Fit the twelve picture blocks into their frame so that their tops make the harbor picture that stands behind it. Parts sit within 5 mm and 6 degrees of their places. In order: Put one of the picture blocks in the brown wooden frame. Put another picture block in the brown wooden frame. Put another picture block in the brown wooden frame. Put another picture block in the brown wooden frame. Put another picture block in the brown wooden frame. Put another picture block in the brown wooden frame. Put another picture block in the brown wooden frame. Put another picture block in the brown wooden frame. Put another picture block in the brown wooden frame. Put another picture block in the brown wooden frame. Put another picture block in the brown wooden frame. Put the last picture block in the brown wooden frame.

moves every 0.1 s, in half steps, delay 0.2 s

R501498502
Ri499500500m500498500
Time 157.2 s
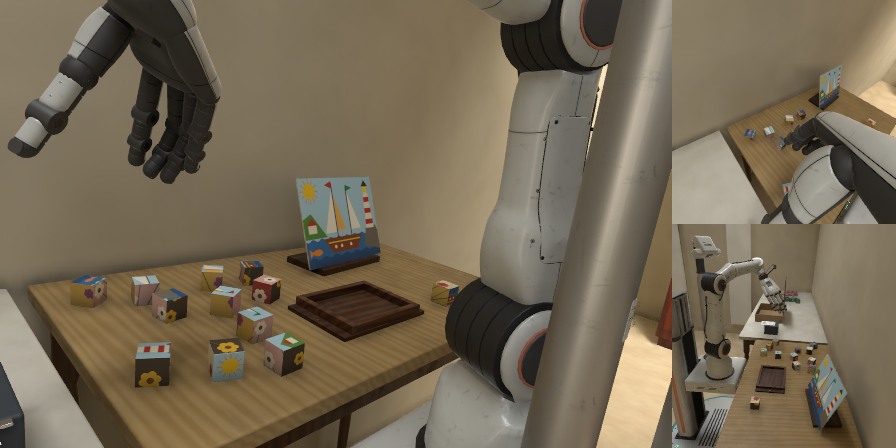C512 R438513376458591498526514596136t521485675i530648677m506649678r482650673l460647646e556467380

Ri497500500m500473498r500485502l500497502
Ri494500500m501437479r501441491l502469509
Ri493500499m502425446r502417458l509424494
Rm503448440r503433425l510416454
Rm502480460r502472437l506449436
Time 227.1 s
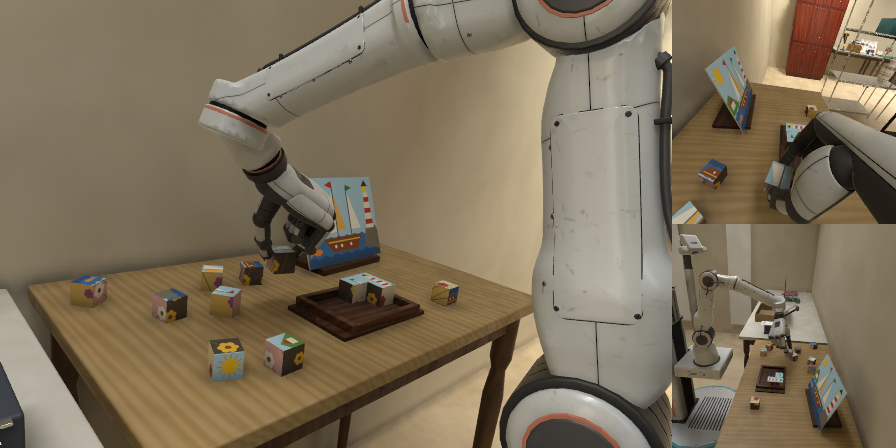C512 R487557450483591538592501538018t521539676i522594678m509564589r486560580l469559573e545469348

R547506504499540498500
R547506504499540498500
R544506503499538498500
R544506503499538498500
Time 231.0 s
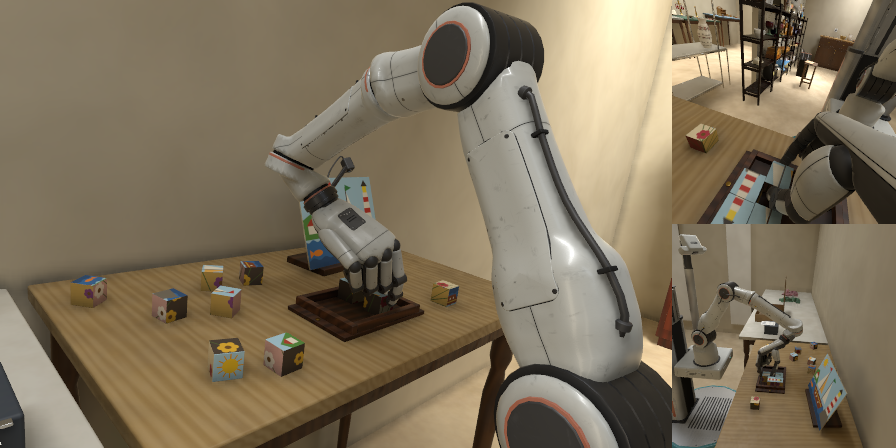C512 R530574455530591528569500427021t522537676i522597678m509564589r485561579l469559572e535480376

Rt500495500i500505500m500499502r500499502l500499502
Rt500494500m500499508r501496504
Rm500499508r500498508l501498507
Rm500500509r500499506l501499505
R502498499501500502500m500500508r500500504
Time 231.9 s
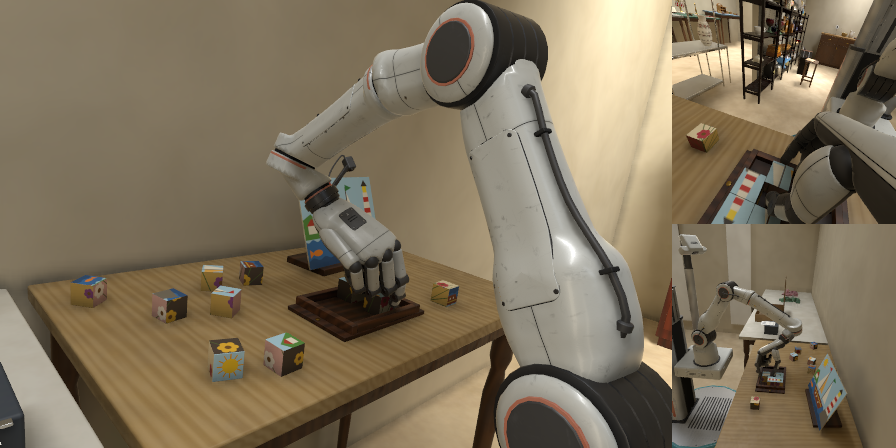C512 R530574455528591530569503427029t522531676i522602678m509562603r486557589l469556580e536479374

R506488495523500525500r500500503l500500502
R502488499519500521500
R492492509513500513500
R481496518
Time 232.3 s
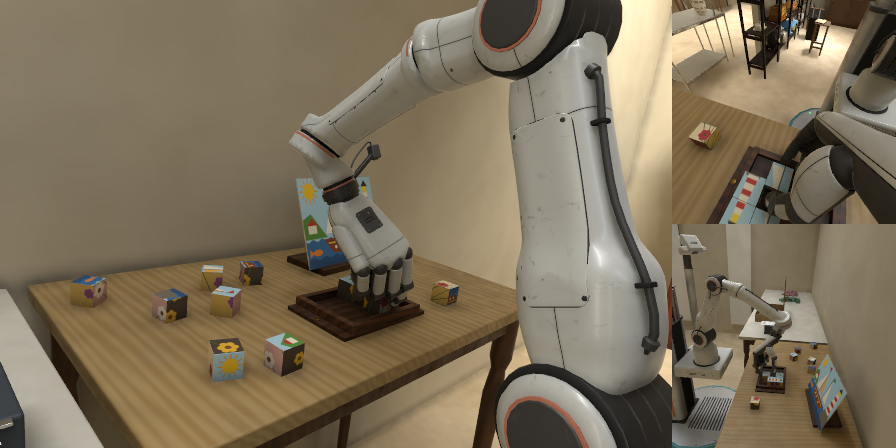C512 R531571455512587547566529430029t521531677i522602678m509562605r486557593l470555584e545472361

R478500523
R479500522
R485500517
R490498510
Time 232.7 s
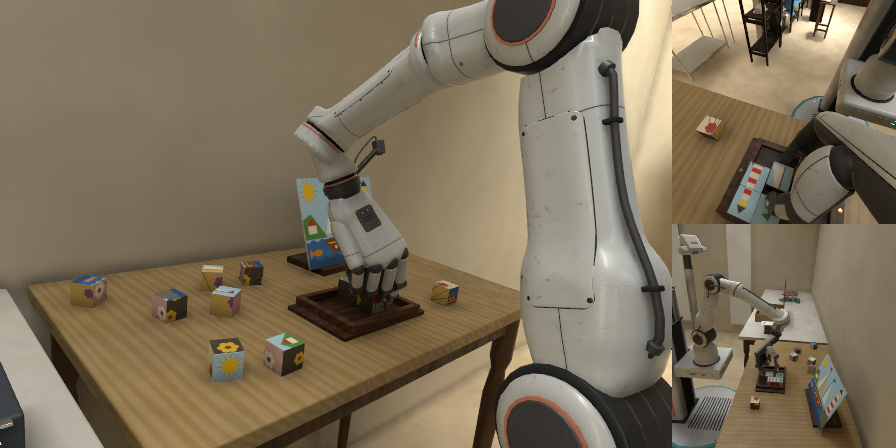C512 R527571459508585552564536432029t521531677i522602678m509562605r486557594l469555585e545472362

R498498501
R503498495
R506498495i499499500
hold
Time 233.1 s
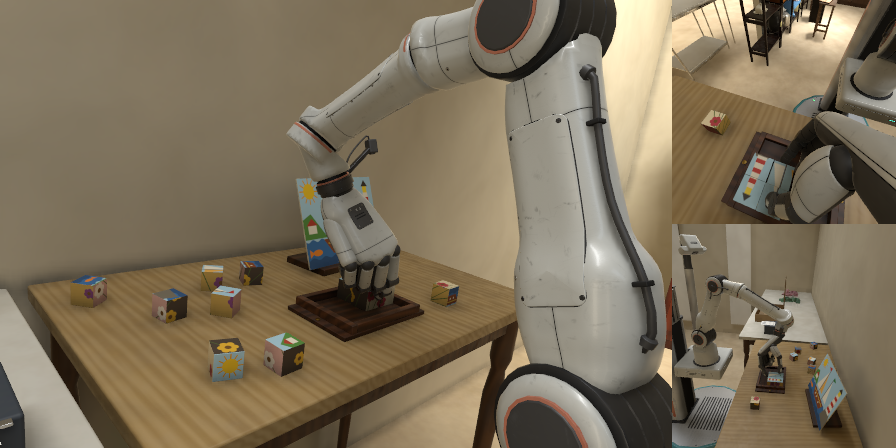C512 R525571461508585552564536432030t521531677i522603678m509562606r486557594l469555585e544472363

hold
hold
R499486498i500499500
R495472497499498498500t500498500i500501500
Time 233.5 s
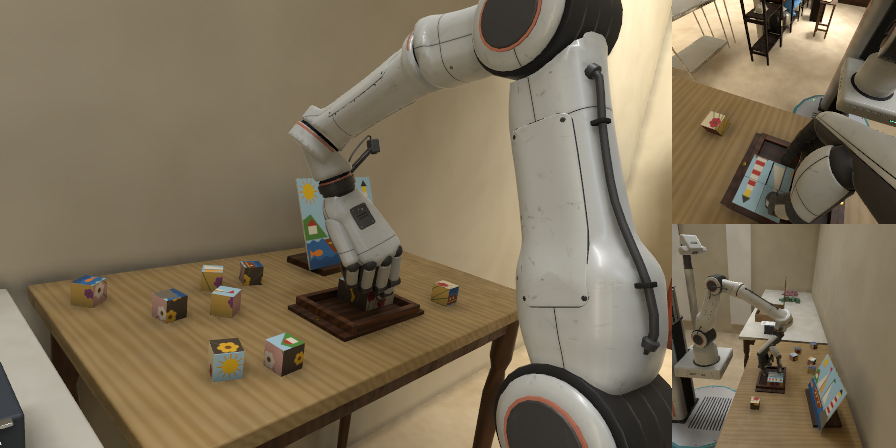C512 R525570460507585552564536432030t521531677i521603678m509562606r486557594l469555585e544472363

R482458491497494497500t500494500i500505500
R467454485498492494500
R446462477498486491500
R427478469496480488500
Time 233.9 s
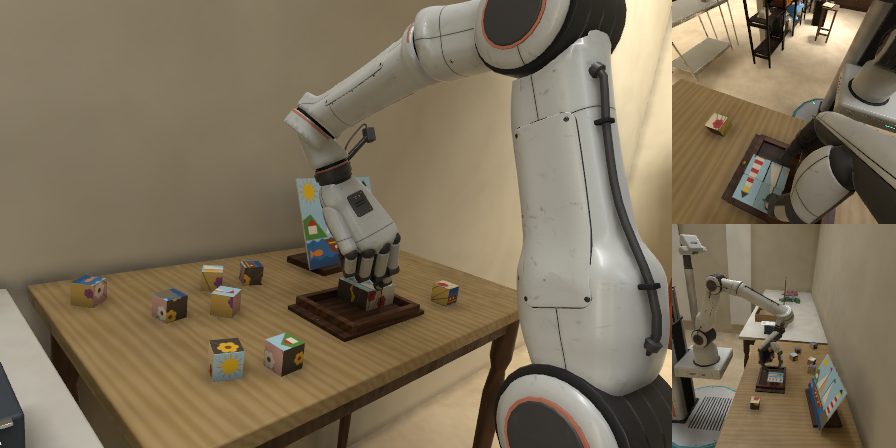C512 R521563459507586551567534434036t521526677i521607678m509562606r486557594l469555585e544472361

R413490462496478485500i500501500
R406494460495476484500
R405496458496474483500
R405500458497474484500
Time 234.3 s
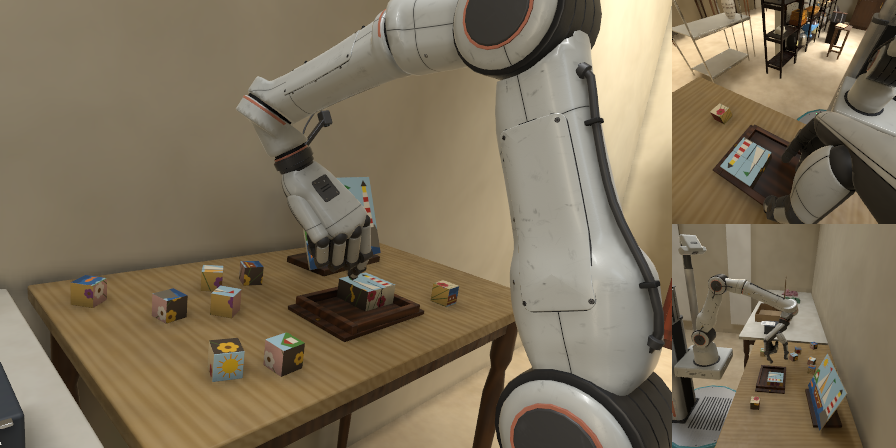C512 R504559451508587549580524445038t521525677i521608678m509562606r486557594l469555585e537473361

R405504458499474486500
R405508458499474486500
R405512458500474484500
R409512460500474484500
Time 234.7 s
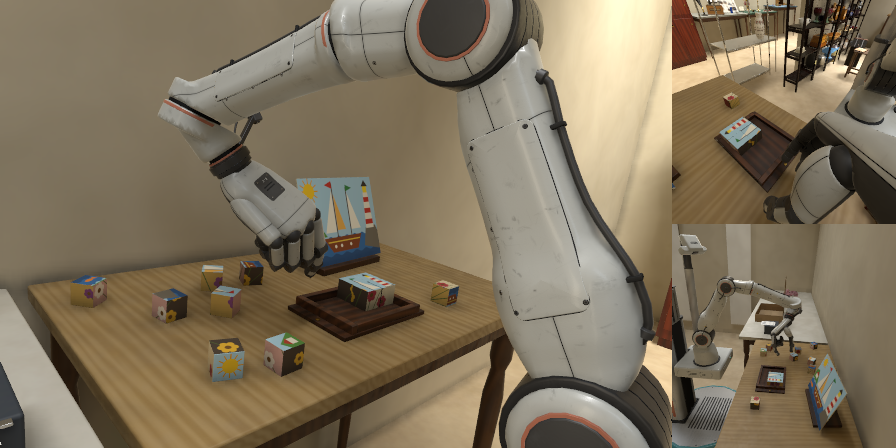C512 R483560442509587549591512461038t521525677i521608678m509562606r486557594l469555585e525478361

R420512464502476486500
R432512470502480490500
R454508478502486493500
R474504487500490497500
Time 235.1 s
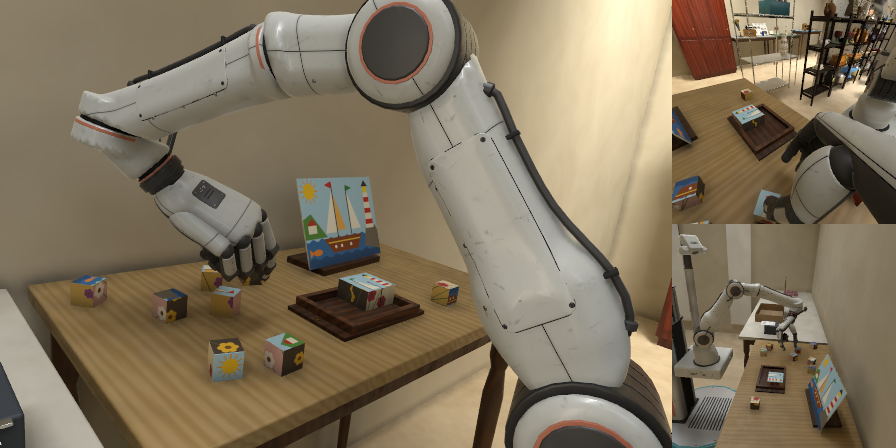C512 R466562435510585551597502476038t521525677i521608678m509562606r486557594l469555585e516482360

R489502496500494500500
hold
R503498500
hold
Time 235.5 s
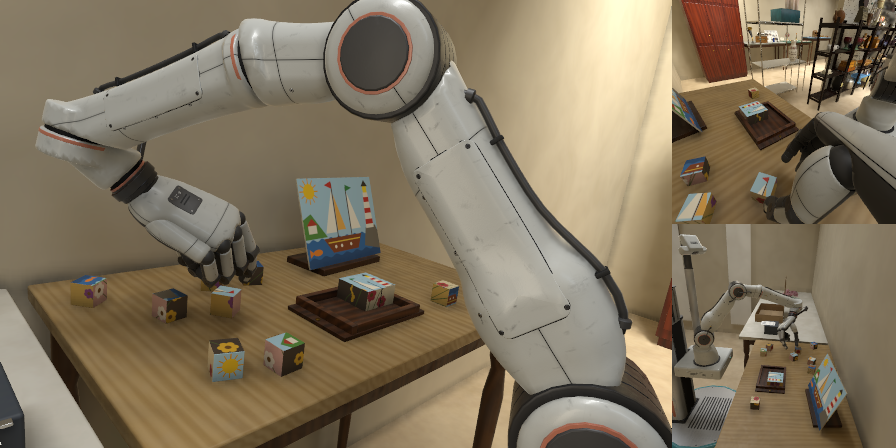C512 R460563433510585552598500482038t521525677i521608678m509562606r486557594l469555585e511485359

hold
hold
R504498502
hold
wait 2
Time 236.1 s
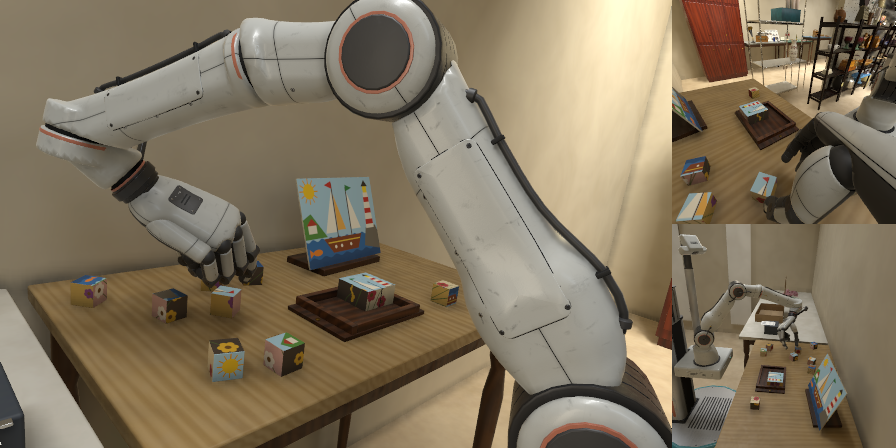C512 R461563433509585552598500482038t521525677i521608678m509562606r486557594l469555585e511485359

R506518513
R507538525t500503500i500497500
R508548529t500506499i500495499m500500499r500500499l501500499
R507542525t500504500i500497500m499500500r500499500l501500500
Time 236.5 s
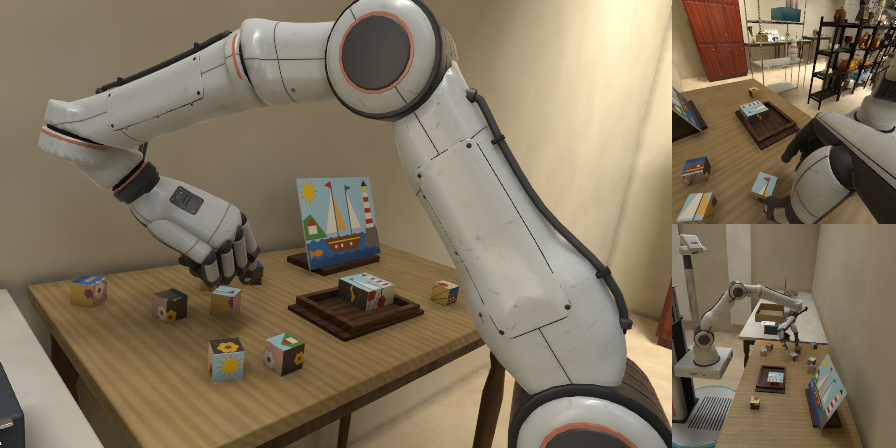C512 R461566435509585552598500482038t521525677i521608678m509562606r486557594l469555585e510486360

R508532522t500502500i500498500
R505524516t501508499i501492499m500500498r500500499l500501498
R503512507t500502500i500497500m501500500r500501500l500501500
Rt500505499i500495499m501500500r500500499l500500499
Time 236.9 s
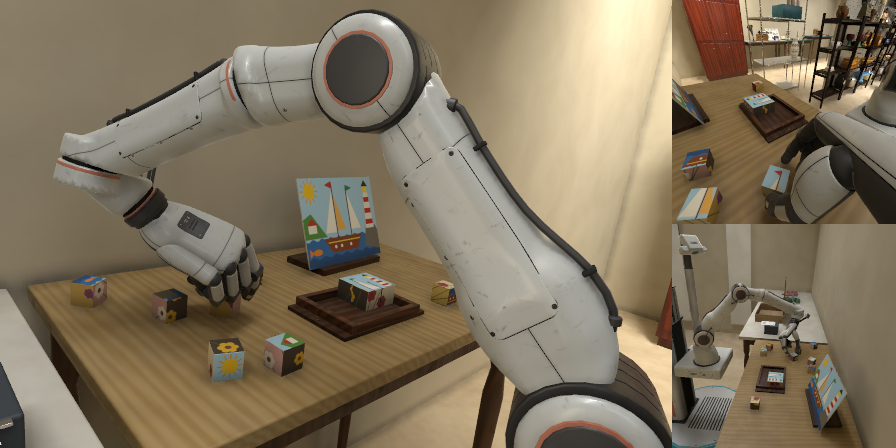C512 R462575441510585552598500482031t521530677i521604678m508562605r486557594l470555585e508489363

Rt500497500i499501500m500500502r500500501l500500501
Rt500501500i499499500
Rt500506501i500494501
Rt500510500i500490500
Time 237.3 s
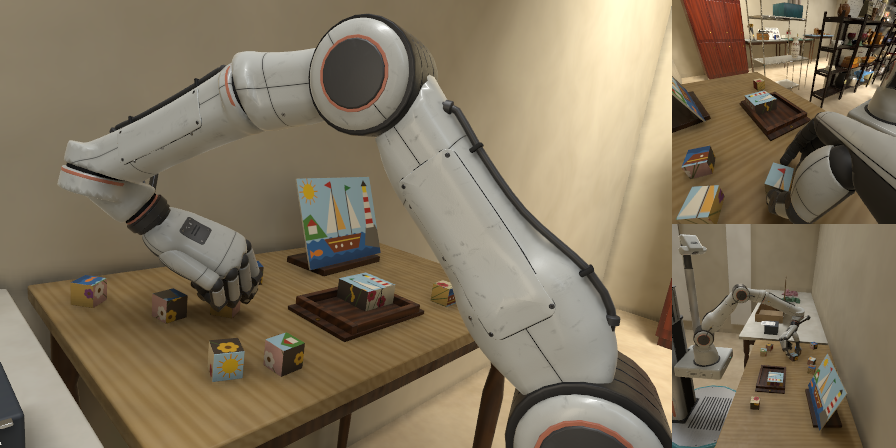C512 R462576441509585552598500482024t521534676i522600677m509562605r486557593l470556584e508489364

Rt500501500i500498500
Rt501508498i501492498m500500497r500500498l501500498
Rt501517495i502484495m500499495r500500496l501500496
R503496500t502522494i503479494r500500496
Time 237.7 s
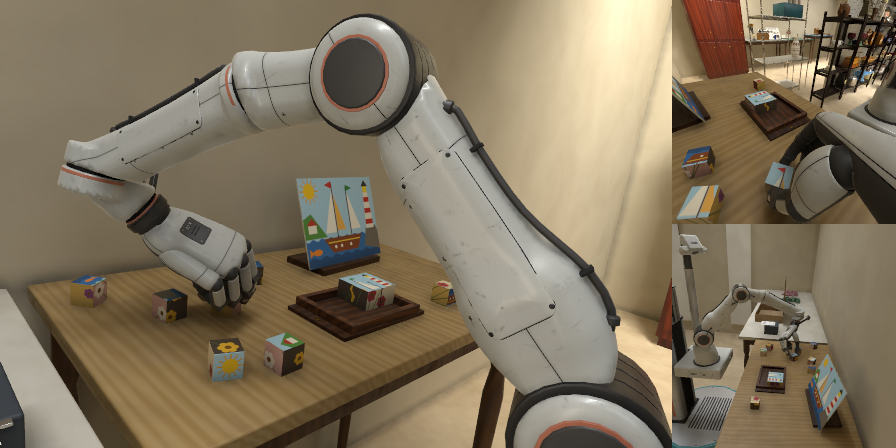C512 R462576441509585552598500482019t521538677i522596678m509562605r486557593l470556584e508489364

R503482500501500502500m500500495r500500496l501501496
R504464499504496505500t502521494i503479494m500500495r500500496l501501496
R510446500506490508500m500500496r500501496
R516436500508482507500m500500496r500501496l500501497
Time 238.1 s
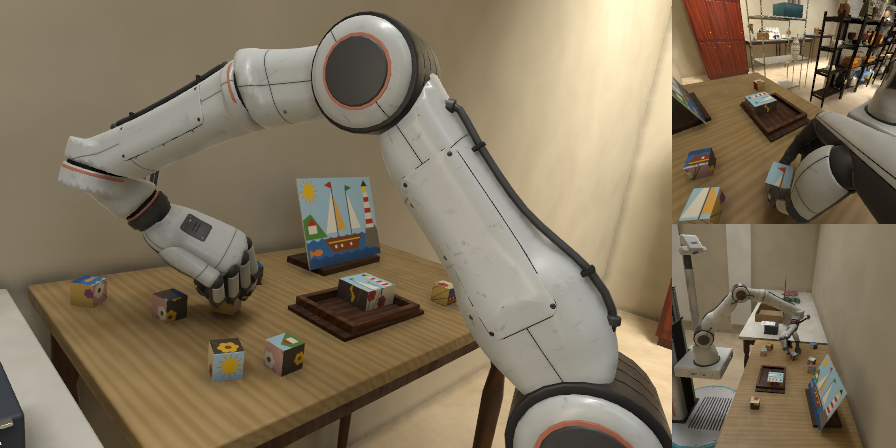C512 R462574441508584553598501483017t521540676i522595678m509561599r486557588l470557579e509488363

R517444502507476502500m500500496r500501496l500501497
R517464502506470498500m500500496r499501496l500501497
R519482505506468495500m500501496r499501497l500501497
R522490505505468493500
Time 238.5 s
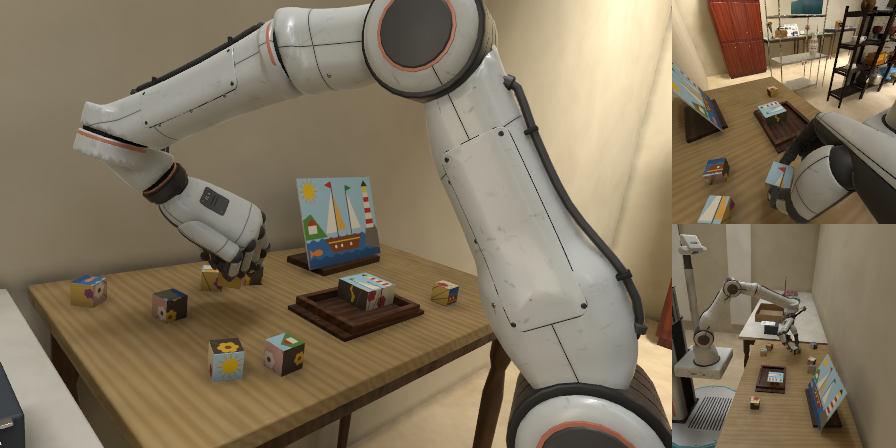C512 R465562442496582558600504502017t521540676i522595678m509561593r486558582l470558575e521478356

R522494505505468493500m500502498r500502498
R522494505505466493500
R525494506503466495500
R526494507503468495500r499502499l500501500
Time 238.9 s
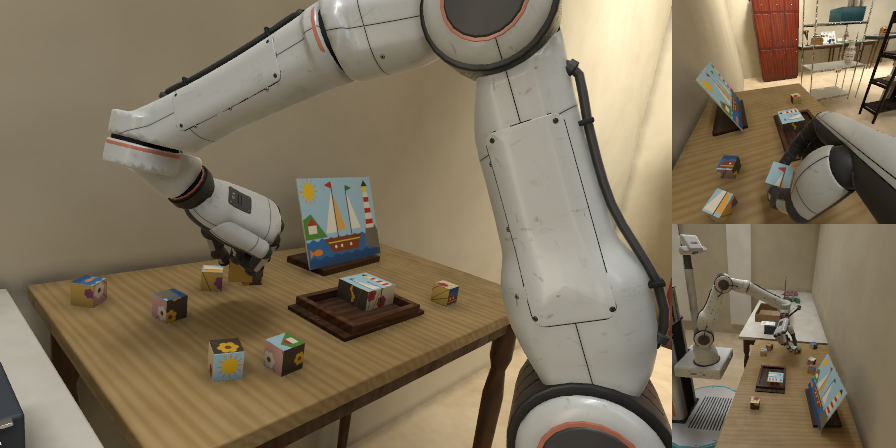C512 R468561443486580558597500523018t521540676i522595678m509563590r486559580l469559573e529474352

R526494507505468496500
R525494506503468497500
R526494507504468499500
R528494509504468499500
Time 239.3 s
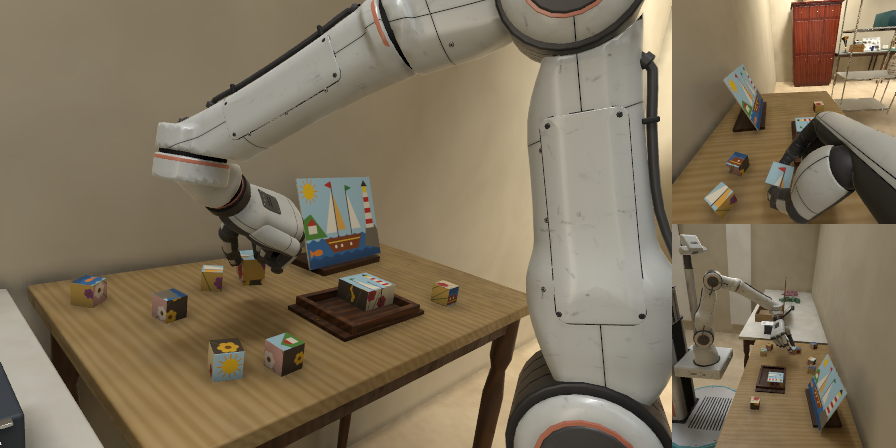C512 R473560445473579555586495550018t521540676i522595678m509564589r485561580l469560572e545469345

R528494509504468499500
R529492510504468499500
R532494511506468501500
R532494511504468502500
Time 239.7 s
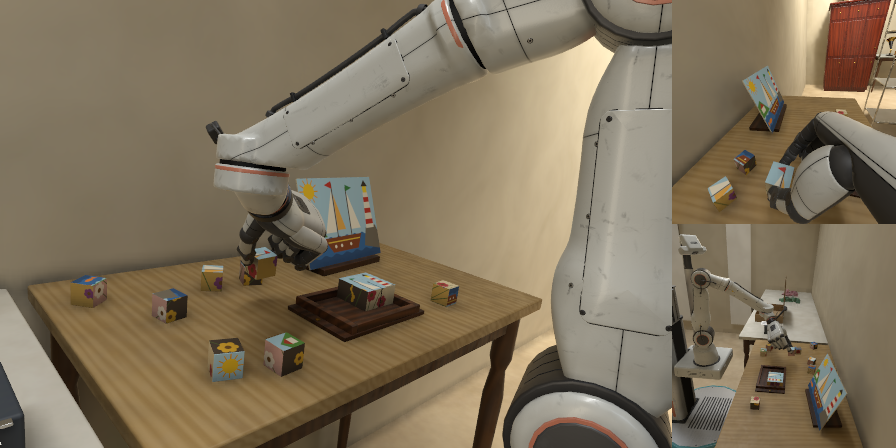C512 R477559446462578550573493567018t521540676i522595678m509564589r485561580l469560572e555467340

R530494512503470500500
R531494513504472499500
R531496513504472499500
R531496513504474499500
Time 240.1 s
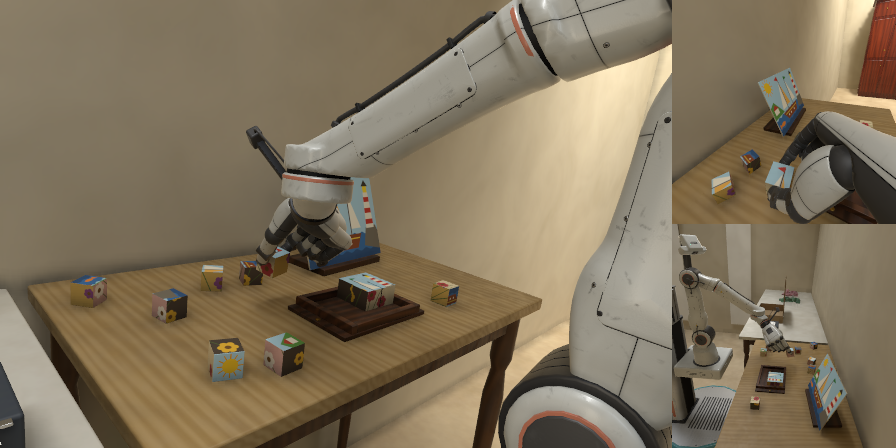C512 R482558448450577541555491583018t521540676i522595678m509564589r485561580l469560572e566467332

R531496513504476499500
R530498512502476499500
R530500512500474497500
R530498515502474496500
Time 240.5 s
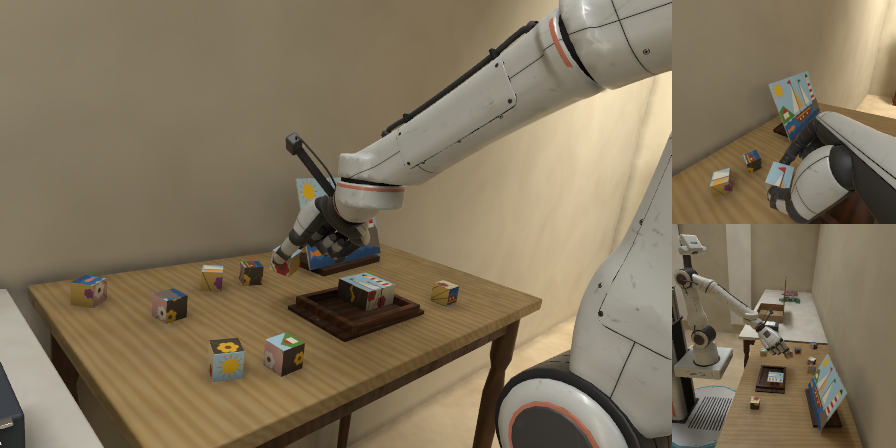C512 R489558450443576530535489593018t521540676i522595678m509564589r485561580l469560572e569468323

R528498516502476496500
R527500514500476497500
R528500513497474497500
R528502513496474495500
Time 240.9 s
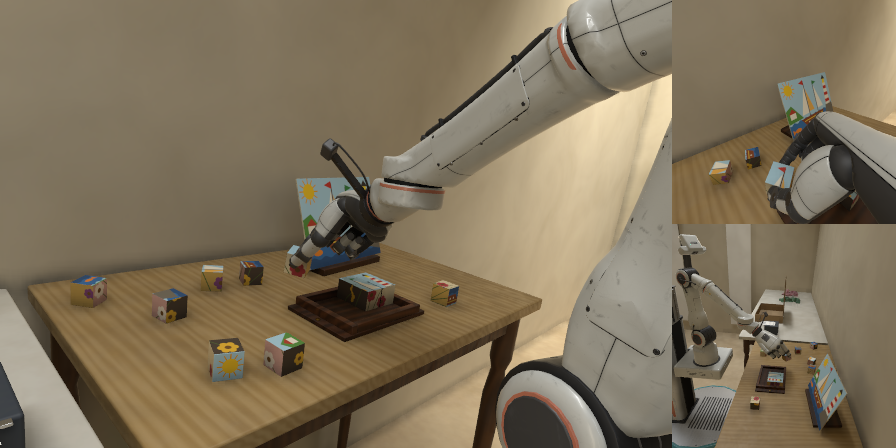C512 R494558453440578519515488598018t521540676i522595678m509564589r485561580l469560572e565468323

R527502514496472495500
R524504514496470495500
R525504516496470495500
R524504514495468497500
